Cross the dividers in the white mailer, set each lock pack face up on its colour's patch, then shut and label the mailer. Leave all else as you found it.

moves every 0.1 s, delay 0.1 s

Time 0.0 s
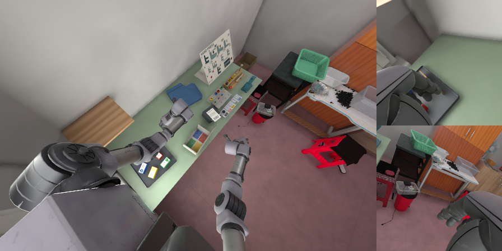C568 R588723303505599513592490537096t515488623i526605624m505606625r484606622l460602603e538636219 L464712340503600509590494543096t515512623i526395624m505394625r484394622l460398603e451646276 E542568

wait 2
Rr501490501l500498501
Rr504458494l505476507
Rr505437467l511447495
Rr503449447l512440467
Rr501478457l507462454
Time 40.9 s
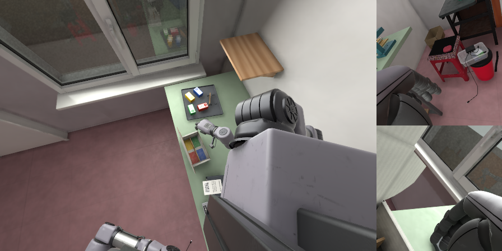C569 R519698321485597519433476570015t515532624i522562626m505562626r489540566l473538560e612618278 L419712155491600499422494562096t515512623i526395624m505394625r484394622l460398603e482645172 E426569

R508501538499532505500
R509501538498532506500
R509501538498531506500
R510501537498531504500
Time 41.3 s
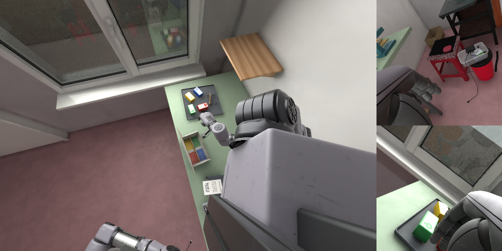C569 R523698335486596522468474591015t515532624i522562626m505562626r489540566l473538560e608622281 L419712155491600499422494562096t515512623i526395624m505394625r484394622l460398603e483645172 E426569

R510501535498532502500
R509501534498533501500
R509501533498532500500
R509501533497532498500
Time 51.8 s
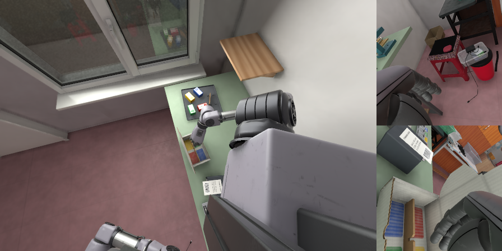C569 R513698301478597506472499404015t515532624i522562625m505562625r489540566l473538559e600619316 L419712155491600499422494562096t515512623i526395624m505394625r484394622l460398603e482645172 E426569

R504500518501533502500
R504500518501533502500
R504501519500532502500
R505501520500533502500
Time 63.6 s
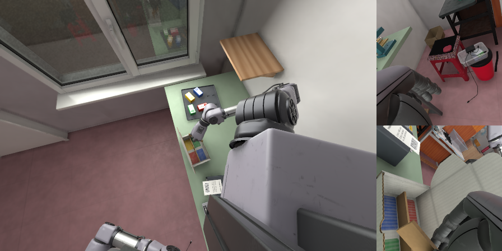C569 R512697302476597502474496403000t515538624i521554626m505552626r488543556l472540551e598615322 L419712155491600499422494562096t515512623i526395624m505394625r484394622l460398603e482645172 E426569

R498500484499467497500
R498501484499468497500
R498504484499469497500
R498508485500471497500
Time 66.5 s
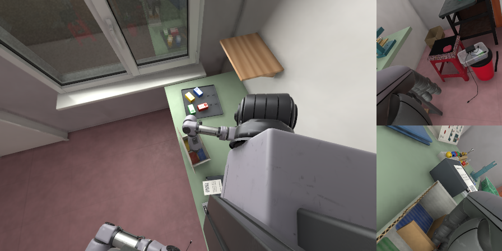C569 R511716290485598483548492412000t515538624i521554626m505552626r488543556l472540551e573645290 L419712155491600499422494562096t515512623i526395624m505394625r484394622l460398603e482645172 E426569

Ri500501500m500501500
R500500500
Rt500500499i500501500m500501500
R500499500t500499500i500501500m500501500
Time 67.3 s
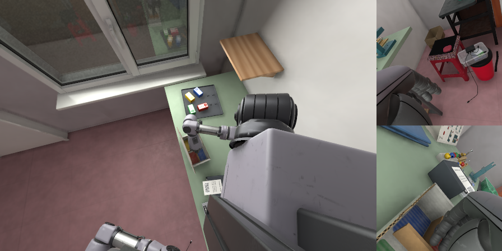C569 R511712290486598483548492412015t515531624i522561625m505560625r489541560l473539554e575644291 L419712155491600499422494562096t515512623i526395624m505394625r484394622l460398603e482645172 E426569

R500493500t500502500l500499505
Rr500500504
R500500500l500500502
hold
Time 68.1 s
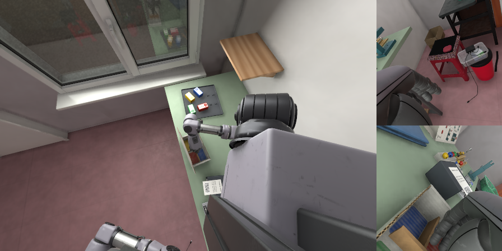C569 R510711290484598487544495410007t515535624i521558625m505557625r489540566l473538559e576644291 L419712155491600499422494562096t515512623i526395624m505394625r484394622l460398603e482645172 E426569

R497500500505508502500t500504500i500495500m500495500
R498500500t500504500i500495500m500495500
R500500500501502501500t500504500i500495500m500496500
Rt500504500
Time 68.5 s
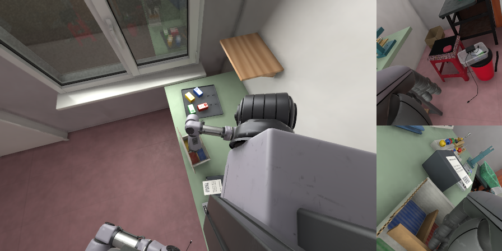C569 R509711290481598492537500407000t515540624i521553626m505552625r489540566l473538559e579643290 L419712155491600499422494562096t515512623i526395624m505394625r484394622l460398603e482645172 E426569

R500500500t500501499m500499499
R500501500t501508497i500494498m500496498r500500499l500500499
R499503501t501509497r500500497l500500497
R500506501t501507498i500496498
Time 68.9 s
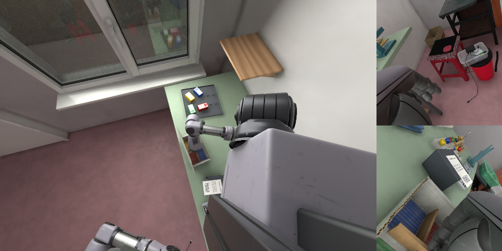C569 R509711290481598493537500407000t515541624i521551626m505550625r489540564l473538558e579643290 L419712155491600499422494562096t515512623i526395624m505394625r484394622l460398603e482645172 E426569

R500508501t501504499i500497499m500499500r500500497l500500498
R500509500r500500497l500500498
R500509499r500501498l500501498
R501508498
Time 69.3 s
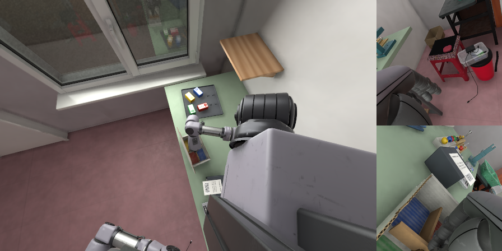C569 R509714291481598492537500407000t515541624i521551626m505550625r489540561l473538555e578643289 L419712155491600499422494562096t515512623i526395624m505394625r484394622l460398603e482645172 E426569

R501509498
R501508499
R501507500t501504499i500500499
Ri500501500
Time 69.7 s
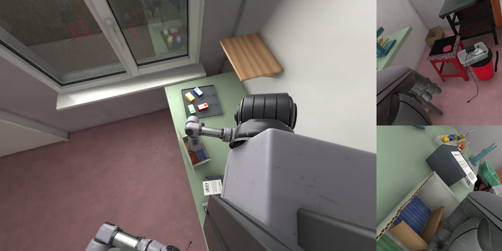C569 R509716290480598492537500407000t514539624i520548624m505549625r489541561l473539554e577644288 L419712155491600499422494562096t515512623i526395624m505394625r484394622l460398603e483646172 E426569

Rt501505498
Ri500502501
R501507499t501505498
R501508499i500503501
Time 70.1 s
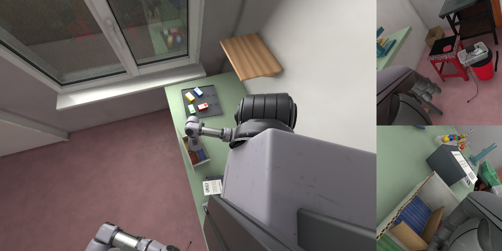C569 R509716290481598492537500407000t514539624i520547624m505549625r489541561l473539554e577644288 L419712155491600499422494562096t515512623i526395624m505394625r484394622l460398603e482645172 E426569

R501510500t501505498
R501510500t501505498
Rt501505498
Ri500506502
hold
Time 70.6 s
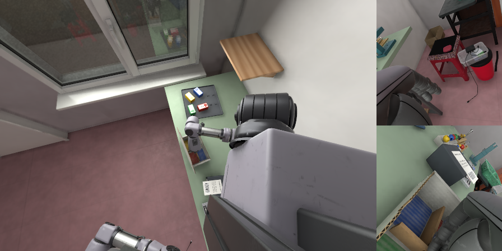C569 R509716290481598493537500407000t513537624i520545622m505549625r489541561l473539554e577644288 L419712155491600499422494562096t515512623i526395624m505394625r484394622l460398603e482645172 E426569

hold
R501511500t501505499
R501512500t501504499
R501512500
Ri501508504
hold
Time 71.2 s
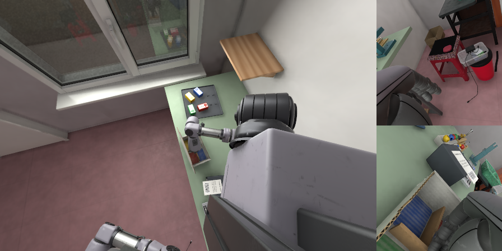C569 R509717290481598493537500407000t512537624i520544621m505548624r489541561l473539554e577644287 L419712155491600499422494562096t515512623i526395624m505394625r484394622l460398603e482645172 E426569

hold
R501501501t501503499i501510504m500502500l500500501
R501490501t501495500i502518505m500510501r500500502l500499503
R501478500t501486500i502524504m500516501r500499505l500499504
R500469500t501484501i502519501m500518501r500499505l500499504
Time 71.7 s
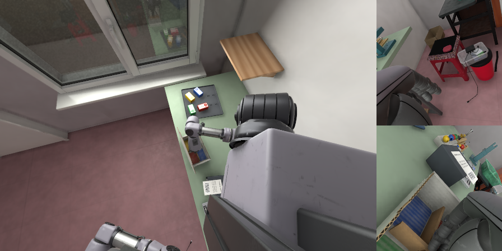C569 R510715290481598493537500407000t513537623i521554625m505551625r489541561l473538555e578643288 L419712155491600499422494562096t515512623i526395624m505394625r484394622l460398603e483645172 E426569

R500470500
R500476500t501496500i500504499
R500486500
Rt500501500i500499500
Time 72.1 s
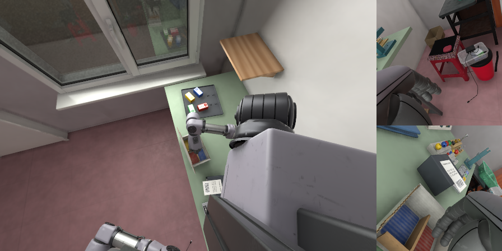C569 R510703290481598493537500407033t514522624i523572626m505569626r489540566l473537559e581641292 L419712155491600499422494562096t515512623i526395624m505394625r484394622l460398603e482645172 E426569

Rt500501500i500499500
hold
Rt506489500i500495500m500495500
Rt505481500i500497500m500492497
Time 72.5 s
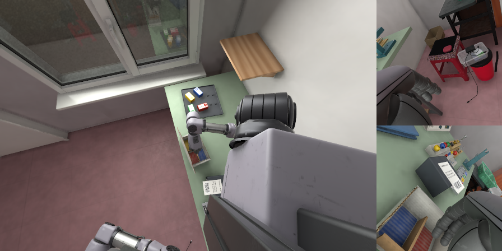C569 R510702290481598493537500407032t515523624i523571626m505569626r489540566l473537559e582641293 L419712155491600499422494562096t515512623i526395624m505394625r484394622l460398603e482645172 E426569

Rt507489502i500496500m500492497
Rt507495502i500496501m500492497
Rt506497501i500496500m500493496
Rt503492500i500495499m500493496
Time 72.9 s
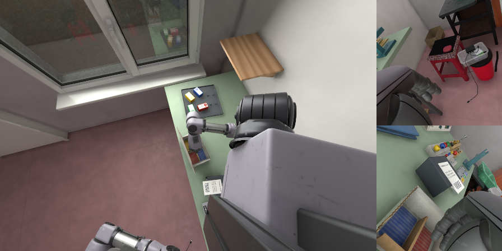C569 R510702290481598493537500407038t524509626i522566626m505559622r489540566l473537559e582641293 L419712155491600499422494562096t515512623i526395624m505394625r484394622l460398603e482645172 E426569

Rt500491500i500495499m500493496
Rt500492500m500493496
Rt499491499m500493496
Rt499490498m500494496
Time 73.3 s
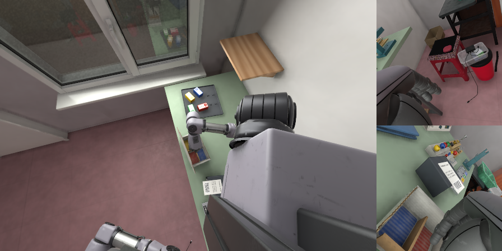C569 R510702290481598493537500407042t525498626i522560625m505550617r489540566l473537559e582641293 L419712155491600499422494562096t515512623i526395624m505394625r484394622l460398603e482645172 E426569

Rm500494495
Rm500494495
Rm500494495
R500499500m500492492
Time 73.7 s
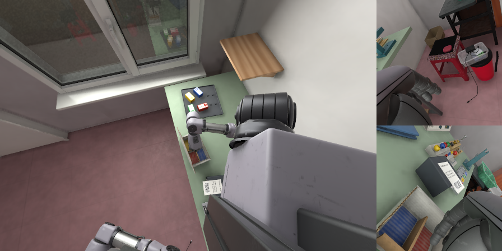C569 R510702290481598493537500407046t524490624i522560625m505542611r489540566l473537559e582641293 L419712155491600499422494562096t515512623i526395624m505394625r484394622l460398603e482645172 E426569

R500493500m500492492
R500486501m500493492
R500483508502504501500m500494491
R499485518504510501500m500494491
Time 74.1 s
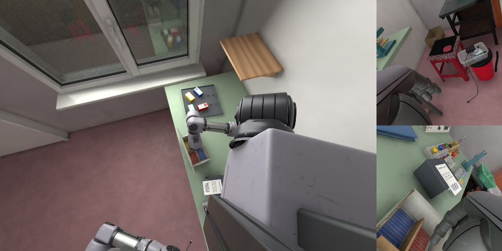C569 R509697291480598494535501406041t524489624i522560625m505532600r489540566l473537559e584639297 L419712155491600499422494562096t515512623i526395624m505394625r484394622l460398603e483645172 E426569

R500491531506518502500m500495491
R499498542508524503500m500496492
R499502548508528503500m500498494
R498503550507529503500m500500495
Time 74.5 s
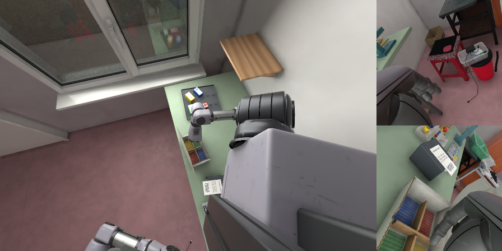C569 R509695305478597509509511401039t524489624i522560625m505526590r489540566l473537559e591628314 L419712155491600499422494562096t515512623i526395624m505394625r484394622l460398603e482645172 E426569

R498504552505529503500m500501496
R498504553502529504500m500501497
R498503553500529504500m500501496
R498503552499529504500m500501496
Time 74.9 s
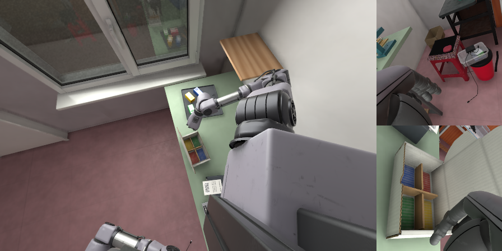C569 R509696327482596522467515407039t524489624i522560625m505527585r489540566l473537559e592606337 L419712155491600499422494562096t515512623i526395624m505394625r484394622l460398603e482645172 E426569

R498503553498530502500m500501496
R498503553495530500500m500501497
R497503553493529498500m500501497
R497503552491528497500m500501497
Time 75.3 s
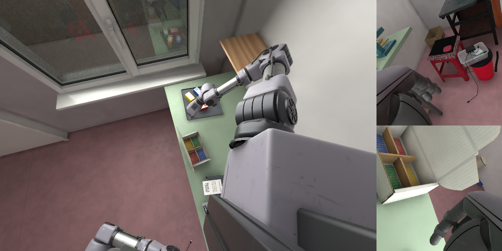C569 R508698352493597522427510432040t524489624i522560625m505529579r489540566l473537559e583588352 L419712155491600499422494562096t515512623i526395624m505394625r484394622l460398603e482645172 E426569

R498503551489528496500m500501497
R498502548488526496500m500502497
R498501538489521497500m500502497
R499501526491515499500m500502497
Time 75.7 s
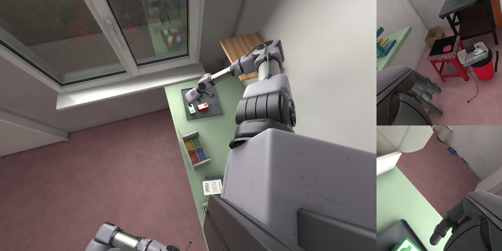C569 R507699369502600508409505459041t524489624i522560625m505530576r489540566l473537559e578589354 L419712155491600499422494562096t515512623i526395624m505394625r484394622l460398603e483645172 E426569

R500501514495508499500m500502497
Rm500502497
R500500500500500500500m500502497
Rm500502497
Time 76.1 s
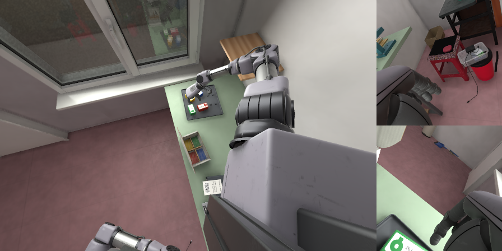C569 R507699374504600501405504468042t524489624i522560625m505533572r489540566l473537559e577592354 L419712155491600499422494562096t515512623i526395624m505394625r484394622l460398603e482645172 E426569

Rm500502497
Rm500502497
Rm500502498
Rm500502498
R500500499m500502498
Rm500502498
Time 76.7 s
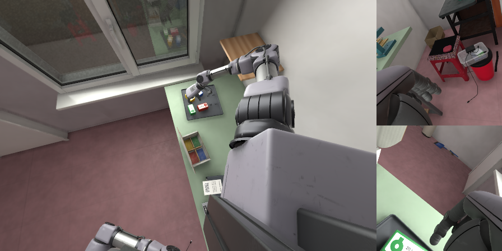C569 R507699374503600501405504468044t524489624i522560625m505537567r489540566l473537559e577592354 L419712155491600499422494562096t515512623i526395624m505394625r484394622l460398603e482645172 E426569

Rm500503498
hold
hold
R494511495
R488522491
